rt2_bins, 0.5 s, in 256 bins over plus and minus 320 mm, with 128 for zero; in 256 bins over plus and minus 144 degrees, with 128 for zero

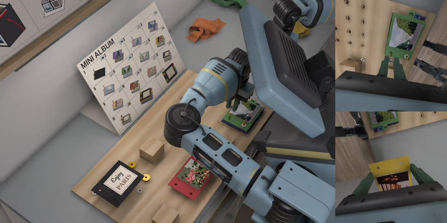R 366 -329 155, 0 -1 -100, 100 1 0, 99. L 399 -86 96, 2 1 -100, -100 0 -2, 15. Base. Camera 15 846 1224, 37 -53 -76, -82 -58 0

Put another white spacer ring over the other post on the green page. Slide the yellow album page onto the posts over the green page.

0 128 128 128 128 128 128 35 128 129 116 128 128 128 231 128 128 128
